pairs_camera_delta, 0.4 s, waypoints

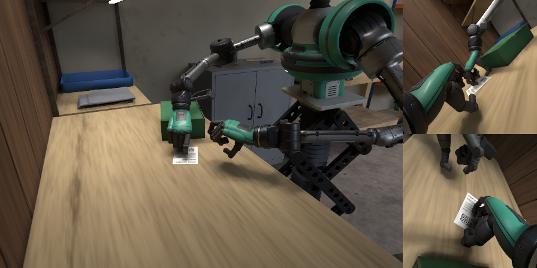R -51 58 876, 0 93 36, 2 36 -93, 29, tips 16 16 107, 17 77 108, 6 43 75, -10 40 66, -21 39 59. L 46 34 799, -59 56 58, 67 74 -4, 28, tips 16 -17 107, 16 -76 108, 6 -44 75, -10 -40 66, -22 -39 60. Base. Camera 1241, -1 -92 -40

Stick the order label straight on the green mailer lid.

R: position x=+1 y=+3 z=-6 rotation rx=-2.3 ry=+0.0 rz=+0.0 grip=-1 thumb thumb_x=+0 thumb_y=+2 thumb_z=-1 index index_x=+0 index_y=+0 index_z=+0 middle middle_x=+0 middle_y=+0 middle_z=-1 ring ring_x=+0 ring_y=+0 ring_z=+1 little little_x=+0 little_y=+0 little_z=+0 | L: position x=+0 y=+0 z=+0 thumb thumb_x=+0 thumb_y=+0 thumb_z=+0 index index_x=+1 index_y=+1 index_z=+0 middle middle_x=+0 middle_y=+0 middle_z=+0 ring ring_x=+0 ring_y=+0 ring_z=+0 little little_x=+0 little_y=+0 little_z=+0 | base forward=+0 left=+0 turn_left=+0.0
